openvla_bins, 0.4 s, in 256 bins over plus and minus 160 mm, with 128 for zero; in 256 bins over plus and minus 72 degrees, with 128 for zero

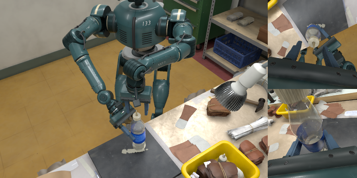R 16 188 1042, 68 73 -12, -67 54 -52, 59. L 14 86 956, 6 72 69, -98 -9 17, 60. Camera 1733, -5 -73 -68

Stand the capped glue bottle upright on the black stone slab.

122 134 116 128 127 127 115 149 77 146 128 128 128 140
